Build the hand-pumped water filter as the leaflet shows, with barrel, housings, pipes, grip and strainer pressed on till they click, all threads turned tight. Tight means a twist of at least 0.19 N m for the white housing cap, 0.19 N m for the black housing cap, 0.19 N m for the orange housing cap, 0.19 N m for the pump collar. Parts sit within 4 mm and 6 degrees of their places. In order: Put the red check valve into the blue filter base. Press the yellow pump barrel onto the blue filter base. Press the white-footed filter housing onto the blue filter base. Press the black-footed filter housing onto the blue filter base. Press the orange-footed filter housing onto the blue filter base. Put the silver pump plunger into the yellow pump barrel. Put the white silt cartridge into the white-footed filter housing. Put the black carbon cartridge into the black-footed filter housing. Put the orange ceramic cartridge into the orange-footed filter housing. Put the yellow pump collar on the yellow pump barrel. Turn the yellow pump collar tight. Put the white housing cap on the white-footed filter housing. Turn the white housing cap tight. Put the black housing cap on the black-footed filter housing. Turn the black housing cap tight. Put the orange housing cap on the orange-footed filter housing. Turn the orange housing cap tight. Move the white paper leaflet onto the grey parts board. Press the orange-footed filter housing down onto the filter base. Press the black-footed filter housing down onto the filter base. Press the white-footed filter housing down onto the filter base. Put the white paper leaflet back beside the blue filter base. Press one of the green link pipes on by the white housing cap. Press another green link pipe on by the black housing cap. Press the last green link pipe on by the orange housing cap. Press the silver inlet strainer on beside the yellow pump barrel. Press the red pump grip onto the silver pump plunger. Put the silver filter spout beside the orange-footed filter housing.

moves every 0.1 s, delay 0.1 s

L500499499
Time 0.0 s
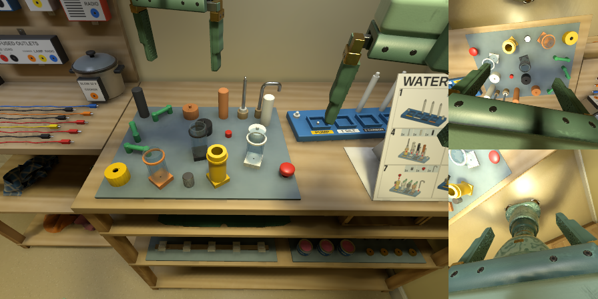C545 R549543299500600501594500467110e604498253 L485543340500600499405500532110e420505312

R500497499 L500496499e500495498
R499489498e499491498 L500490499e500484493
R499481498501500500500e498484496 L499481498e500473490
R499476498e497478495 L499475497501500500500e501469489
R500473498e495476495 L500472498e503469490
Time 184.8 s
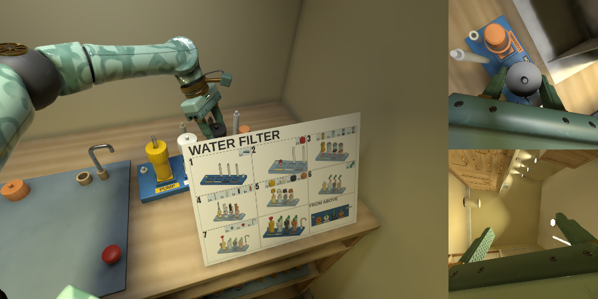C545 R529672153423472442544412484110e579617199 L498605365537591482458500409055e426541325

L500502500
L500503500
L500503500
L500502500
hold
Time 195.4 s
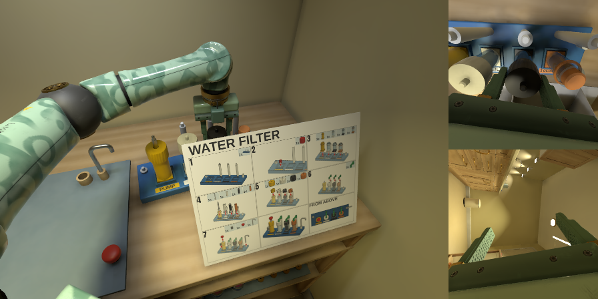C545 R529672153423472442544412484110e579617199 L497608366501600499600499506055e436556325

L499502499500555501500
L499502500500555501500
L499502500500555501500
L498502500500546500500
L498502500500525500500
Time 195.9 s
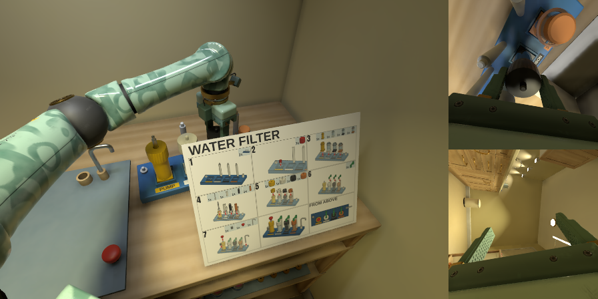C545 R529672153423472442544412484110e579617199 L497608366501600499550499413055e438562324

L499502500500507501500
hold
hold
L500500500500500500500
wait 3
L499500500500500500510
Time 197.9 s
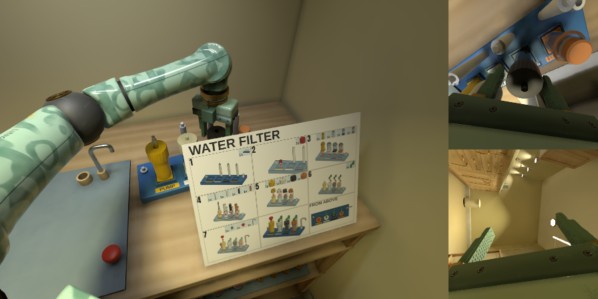C545 R529672153423472442544412484110e579617199 L497609366501600499595499468065e437559325

L500499500501446500500
L499499500500446500500
L500499500500445500500
L500499500500446500500
L500499500500446499500
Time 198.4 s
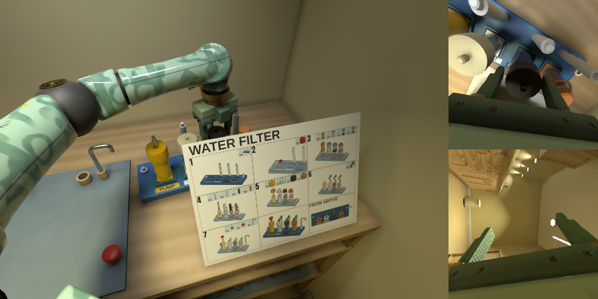C545 R529672153423472442544412484110e579617199 L497609366500600500575500566065e436555326

L500499500500445499500
L500500499500445500500
L500500499500446500500
L500499499500446500500
L500499500500446500500
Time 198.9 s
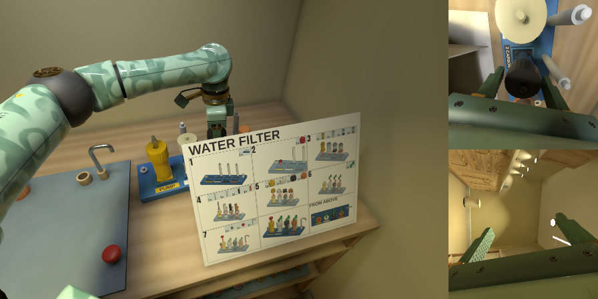C545 R529672153423472442544412484110e579617199 L497609366500600500470500595065e436549326

L500499500500446500500e502487501
L500499500500445500500
L500499499500446500500
L500500499500446499500
L500499500500446499500
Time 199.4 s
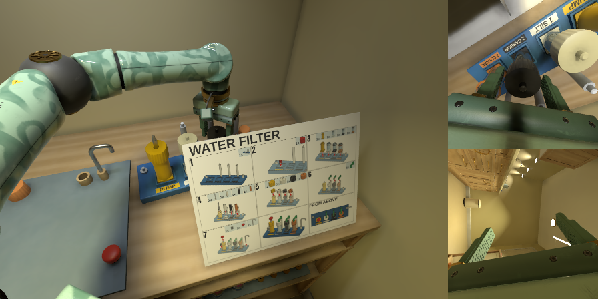C545 R529672153423472442544412484110e578617199 L497609366500600500405500533065e437544327

L500499500500445500487
L500499500500460500500
L500500500500483500500
hold
hold
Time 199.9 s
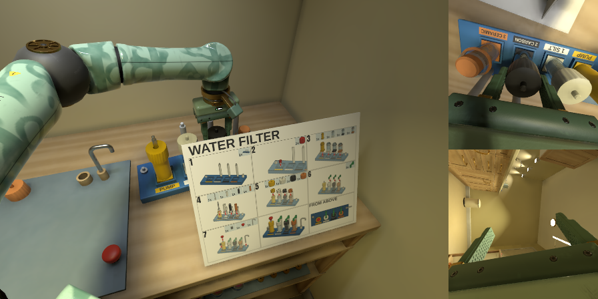C545 R529672153423472442544412484110e578617199 L497609366500600499406499466055e437540327

L499500500500515499500
L499501500500537499500
L499502500500550500500
L500502500500555500500
L500502500500556500500e499508500
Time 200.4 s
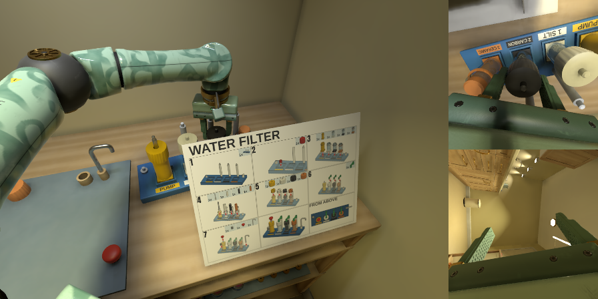C545 R529672153423472442544412484110e578617199 L497609366500600499402500522055e437543327

L499502500500555500500
L499502500500555500500
L499502500499555500500
L499502499499555500500
L499502499500555500500
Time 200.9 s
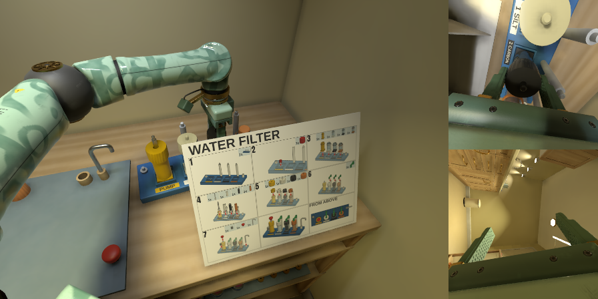C545 R529672153423472442544412484110e579617199 L497609366500600499470501595055e436548326

L500502499500555500500
L500502499499555501500
L499502499499555501500
L499502499499555500500
L499502499499555500500
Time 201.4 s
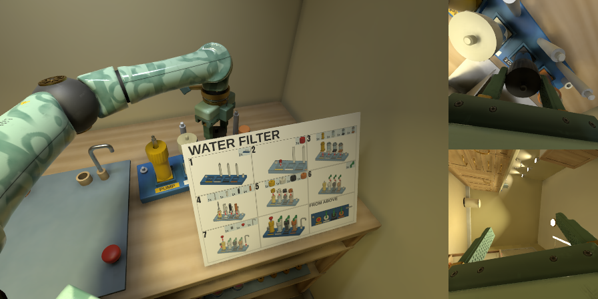C545 R529672153423472442544412484110e579617199 L497609366500600500568500573055e436553326

L499502499499555501500
L499502499499555501500
L499502499499555501500
L498502499499554501500
L498502499499555501500
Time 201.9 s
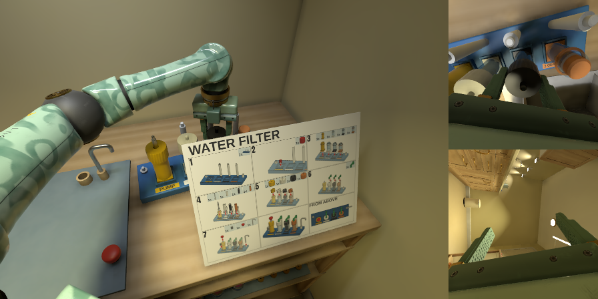C545 R529672153423472442544412484110e579617199 L497609366501600499598499478055e437559325

L499502500500555501500
L499502500500555501500
L499502500500541501500
L499502500500518500500
hold
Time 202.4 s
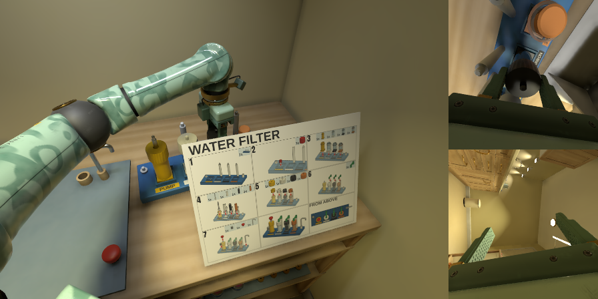C545 R529672153423472442544412484110e579617199 L497609366501600499546499411055e438563324

L499502499500500501500
hold
hold
L500500500500500500500
hold
hold
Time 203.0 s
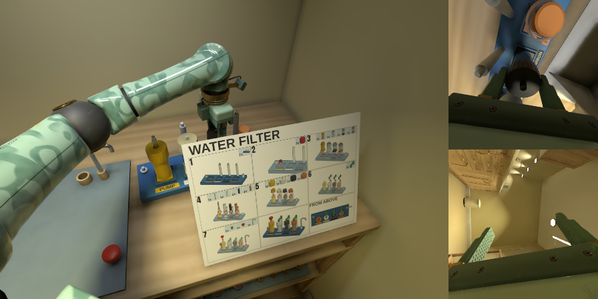C545 R529672153423472442544412484110e579617199 L497609366501600499545499410055e438563324

hold
hold
L500500500500500500510
hold
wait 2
L499499499500490500500
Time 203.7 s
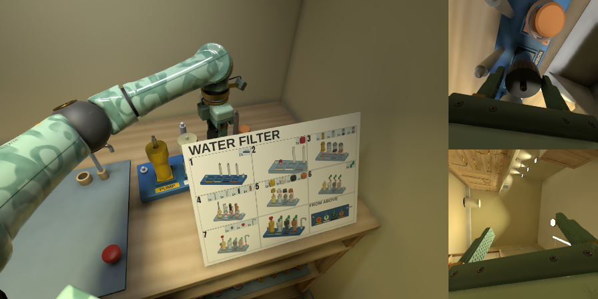C545 R529672153423472442544412484110e579617199 L497609366501600499545499410065e438563324

L499500499500468500500
L499501500500451500500
L499501500500446500500
L500500500500445500500
L500499500501445500500
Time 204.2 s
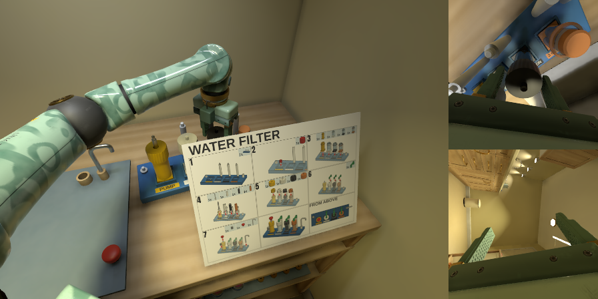C545 R529672153423472442544412484110e579617199 L497610366501600499593499464065e437560325

L500499499501445500500
L500499500500446500500
L500499500500446500500
L500499500500445500500
L500500499500445499500
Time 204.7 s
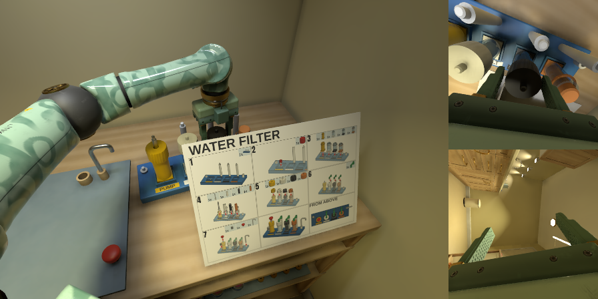C545 R529672153423472442544412484110e579617199 L497609366500600500584500554065e436556325

L500499500500446499500
L500499500500446500500
L500499500500446500500
L500500499500445500500
L500499499500445500500
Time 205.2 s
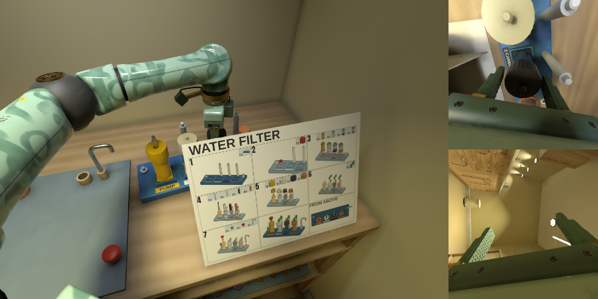C545 R529672153423472442544412484110e579617199 L497609366500600500484500599065e436550326

L500499499500446500500
L500499500500446500500
L500499500500446500500e502487501
L500499499500446499500
L500499500500446499500
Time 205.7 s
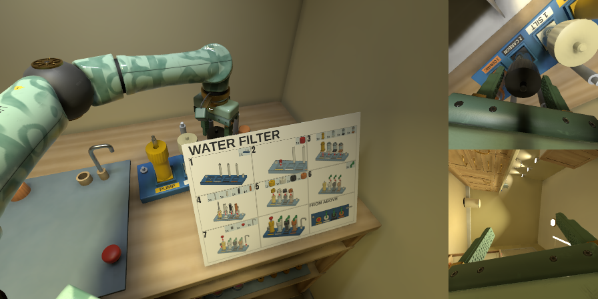C545 R529672153423472442544412484110e579617199 L497609366499600500411500546065e436546327

L500499500500445500500
L500500500500456500488
L500499499500478499500
L499500499
L499500500500500500500
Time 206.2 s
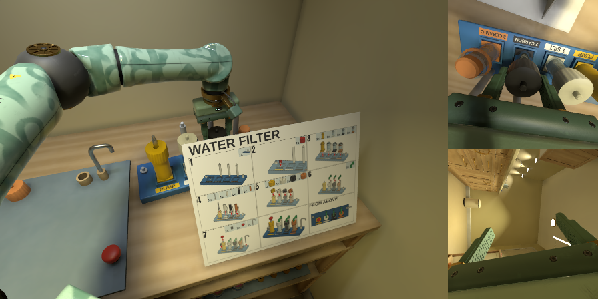C545 R529672153423472442544412484110e579617199 L497609366500600499406500466055e436542327

L500500500500510501500
L500501500500532501500
L499502500499549500500
L499502499499555500500
L499502499500555500500
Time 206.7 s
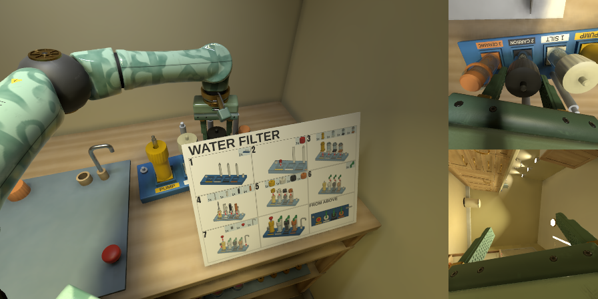C545 R529672153423472442544412484110e579617199 L497609366500600499400501507056e436544327

L499502500500556500500
L499502500500555500500
L499502500500555501500
L499502500500555501500
L499502500500555500500
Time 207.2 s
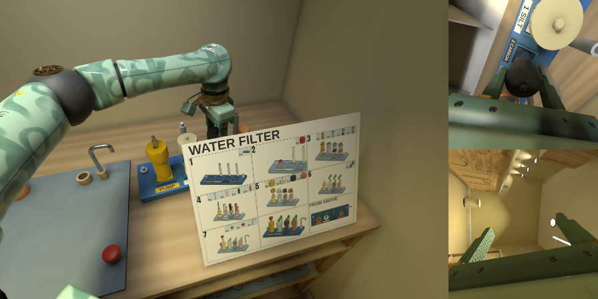C545 R529672153423472442544412484110e579617199 L497609366500600499456501590056e436550326

L499502500500555500500
L499502500500555501500
L499502500500555501500e501506499
L499502500499555500500
L499502500499555500500
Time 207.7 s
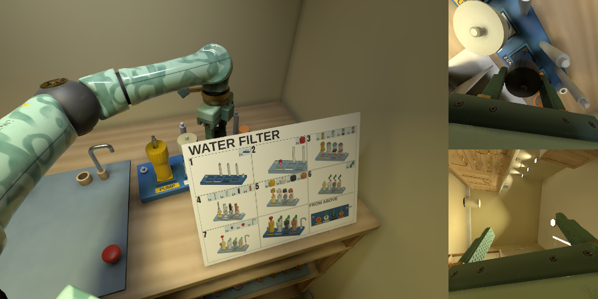C545 R529672153423472442544412484110e579617199 L497609366501600499564500576056e436555326

L499502499500555501500
L499502499500555501500
L498502500500555500500
L498502500500555500500
L499502500500555501500
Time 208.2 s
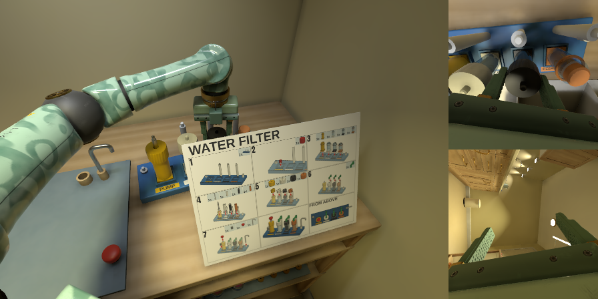C545 R529672153423472442544412484110e579617199 L497609366501600499600499493056e437559325

L499502500500556501500
L499502500500556501500
L499502500500545501500
L499502500500524501500
hold
